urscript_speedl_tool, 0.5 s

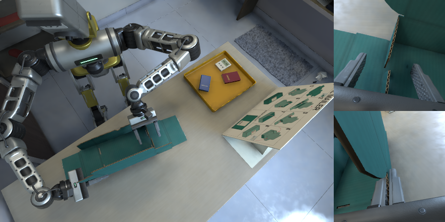R -208 801 51, 86 34 38, 39 5 -92, 2. L -38 809 207, 29 69 -67, -91 0 -40, 76. Base. Camera 854, 4 92 38, 100 -5 0

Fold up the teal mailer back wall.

speedl(in_tool([0.000, 0.000, 0.000, 0.00, 0.00, 0.00]), a=5) # right
rq_move(255) # right
speedl(in_tool([0.009, 0.000, 0.016, 0.00, -0.10, -0.01]), a=5) # left
rq_move(172) # left
set_base([0.000, 0.000, 0.000])
